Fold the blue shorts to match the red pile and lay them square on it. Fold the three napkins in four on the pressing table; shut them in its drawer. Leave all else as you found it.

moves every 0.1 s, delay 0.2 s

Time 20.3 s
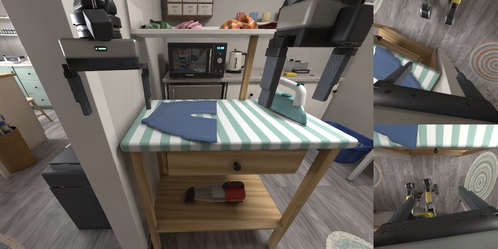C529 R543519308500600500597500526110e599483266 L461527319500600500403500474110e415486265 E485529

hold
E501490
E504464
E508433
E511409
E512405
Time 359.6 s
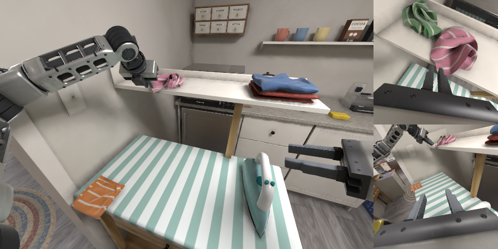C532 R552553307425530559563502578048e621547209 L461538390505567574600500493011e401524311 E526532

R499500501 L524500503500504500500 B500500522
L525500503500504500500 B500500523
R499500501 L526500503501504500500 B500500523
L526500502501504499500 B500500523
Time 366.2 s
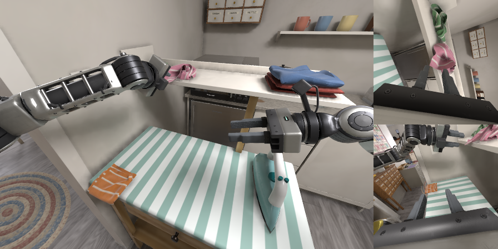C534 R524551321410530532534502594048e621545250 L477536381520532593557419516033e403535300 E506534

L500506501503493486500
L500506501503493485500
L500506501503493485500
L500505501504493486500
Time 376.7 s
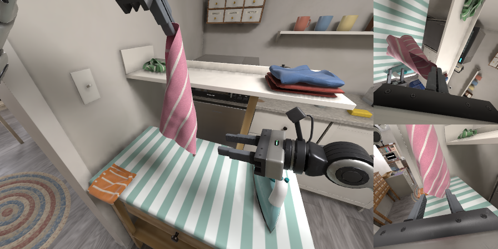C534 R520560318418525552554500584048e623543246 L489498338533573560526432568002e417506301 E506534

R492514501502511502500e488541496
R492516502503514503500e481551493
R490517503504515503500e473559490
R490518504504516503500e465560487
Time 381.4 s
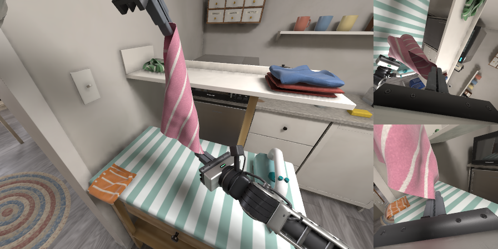C534 R506582334445515582583495556002e594589248 L487499339536573558525432569002e414506300 E506534

R521482488500494493500 L493502503498501496500
R520482489500494492500 L492501503498501497500
R519481490500494492500 L492501503498502497500
R519481491500494493500 L493502503498502497500
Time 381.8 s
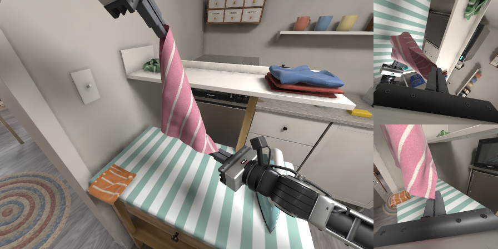C534 R516574328440522577576486563002e610573248 L484499340541572555523433571002e410509299 E506534

R518480493500494494500 L492502503498501497500
R517479494500495494500 L492503503499501497500
R516478493500495494500 L492503503499501497500
R516477493500495495500 L492504504498501497500
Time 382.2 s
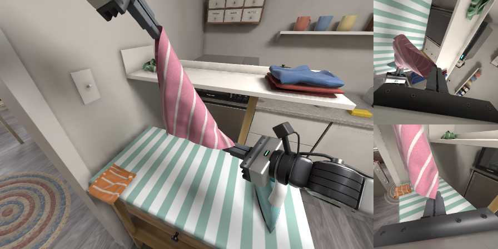C534 R524566324436528572569478569002e620555245 L481500341546572552521434572002e406512298 E506534

R516476494500496495500 L492505504498501498500
R515476495500496495500 L492506503499501498500
R514475495500495495500 L491506503499501497500
R514474496500495494500 L491507504498501497500
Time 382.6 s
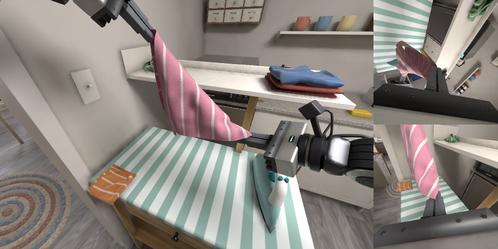C534 R532556321435534568562472574002e624541240 L477502343550571550520435573002e403515298 E506534

R513473496500496494500 L491507504498501498500
R512474496500496495500 L492508504499502498500
R510476497500496496500 L493507503499501498500
R507481498500497497500 L494506502499501498500
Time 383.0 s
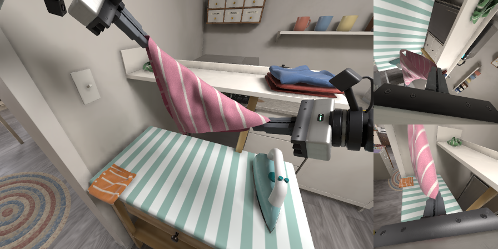C534 R538544319434540563554467577002e626535235 L473505344554570547519436574002e400519296 E506534

R504487499500497498500 L496504502
R502494500 L498502501
hold
R500500500
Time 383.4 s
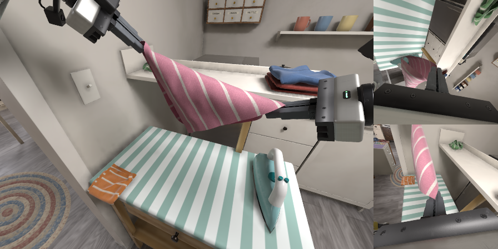C534 R541536318432543560549465580002e626533235 L471508346556569546518436574002e397522295 E506534

hold
hold
hold
hold
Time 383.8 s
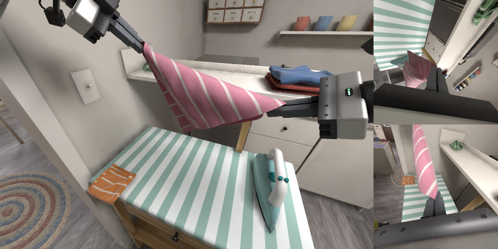C534 R542535318432543560548465580002e626533235 L470508346556569546518436574002e397522295 E506534

hold
hold
hold
hold
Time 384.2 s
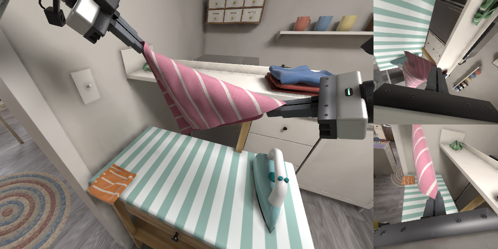C534 R542535318432543560548465580002e626533235 L470508346556569546518436574002e397522295 E506534

hold
hold
hold
hold
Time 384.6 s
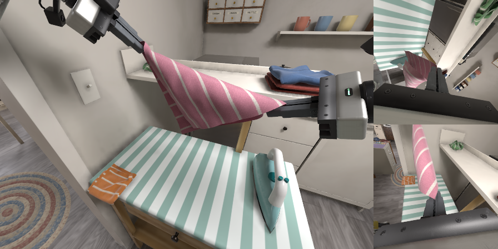C534 R542535318432543560548465580002e626533235 L470508346556569546518436574002e397522295 E506534

hold
hold
hold
R498503498499500499500 L497506499499500501500
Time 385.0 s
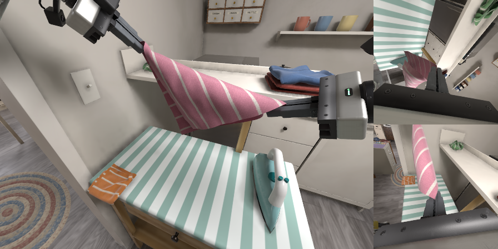C534 R542535318432543560548465580002e626533235 L471508346556569546518436574002e397522295 E506534

R496506496498500498500 L494513498498499502500
R494511494497500497500 L490522496498499503500
R492515493496501497500 L487529495498500505500
R491518492495501496500 L486533494497500506500
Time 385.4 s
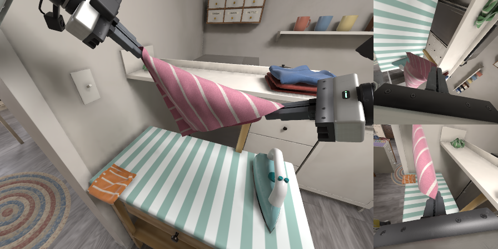C534 R540537317433546559548465581002e626533235 L469511345554571545519437576002e396523294 E506534

R491520492495500496500 L486535494496499506500
R491521492494500496500e500499507 L486536494496499506500
R491522491494501496500 L487537493497499506500
R492523491495501496500 L487537493497500506500
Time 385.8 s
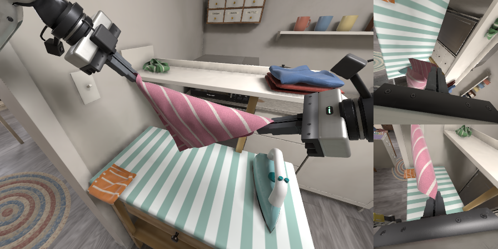C534 R537545314436553556547469583002e625534238 L463526342548577542523442578002e390529290 E506534

R492524491495500496500 L487537493496500506500e489508487
R491525491494500495500 L489537493497499504500e486508483
R491527491494501495500 L489537493499499502500
R490528490494501495500 L489537493
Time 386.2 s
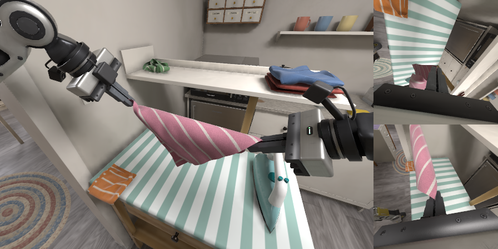C534 R533556310441562552546473585002e625535241 L457543339541583539528448581002e385535284 E506534

R491529489494501495500 L489537493
R492531490494501496500 L491537493
R494531493494500496500 L493536495500500501500
R498530498494500494500 L496534499499500503500
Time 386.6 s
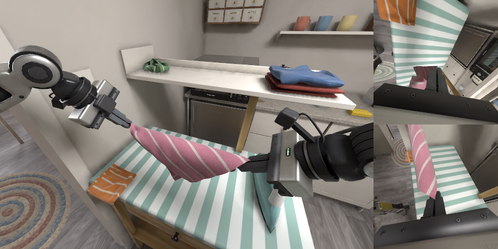C534 R529568305446570547545477586002e623538247 L452559336540583539527449581002e378539275 E506534

R501530504494501492500 L499533504499500504500
R504530514495501491500 L504531513498499505500
R506529524495501491500 L507529521498499507500
R507528530495501491500e486505524 L509528526498499508500
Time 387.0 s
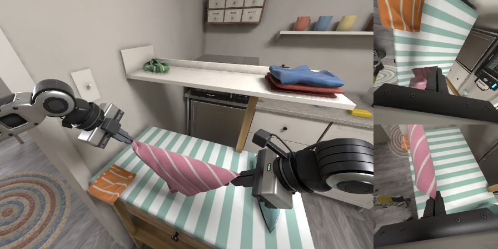C534 R528582306454579540544481588002e620543254 L451575337536585538530451582002e376542271 E506534

R508526532496502490500e484504525 L509526529499498508500
R508523530497507491500e484504523 L509523528
R507522528498512492500e483508521 L509522527500500502500
R506520527498514492500e482508521 L508521527
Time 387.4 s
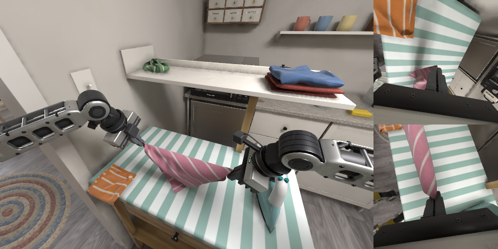C534 R531594319467587536544481588002e614546264 L455587349526590536533457584002e385548282 E506534

R506520527498514493500 L508519528
R505517526499514493500 L507517526
R505515522499513494500 L507514525
R504510517499510495500 L505510520
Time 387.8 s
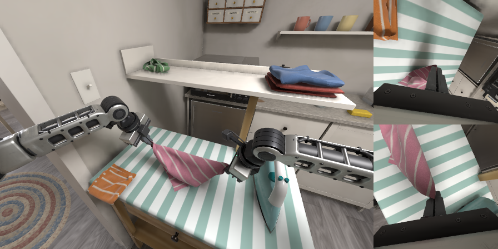C534 R534603331485591538559478578002e606549273 L459596361525590536534457584002e394553289 E506534

R503506512500506496500 L504506514
R501503507500503498500 L502503507
hold
hold
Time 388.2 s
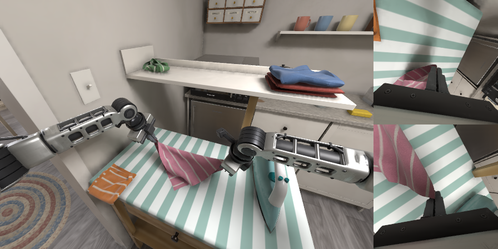C534 R535607338497592538567474570002e599551279 L461600368525590536534457584002e400555294 E506534

hold
hold
E501505
E505523
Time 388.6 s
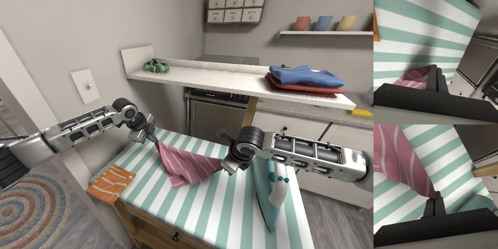C534 R535608338497593538567474569002e598551280 L461600369525590536534457584002e401555294 E506534

E510545
E512557
E510548
hold
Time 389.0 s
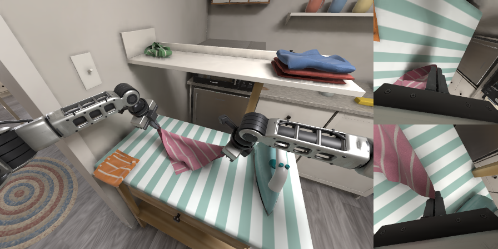C541 R538605339498593538569474568002e600549278 L465597371526590536536457583002e402552298 E507541

hold
hold
hold
hold
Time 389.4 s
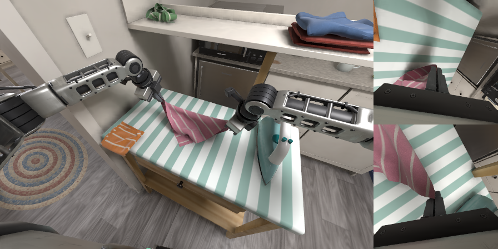C548 R541602339499593538571474566002e601546277 L469595373527590535538457582002e404550302 E509549

hold
R500500500500501501500
R500500501500503501500 L500500501499498499500
R501501502501506502500 L501501502499496498500
R502501504501509503500 L501502502498494498500
R503502505501512505500 L502502503498493497500
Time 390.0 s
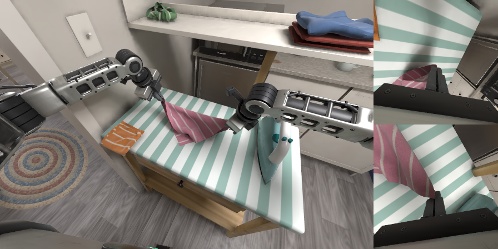C549 R541602339499592538573475563002e601546277 L469595374527590535536457583002e404550302 E509549

R502502505500514506500 L502502504497492497500
R503503506500515505500 L502502504497491497500
R503502506501515505500 L502502505497490496500e503498502
R502502506501515506500 L502503504497490496500
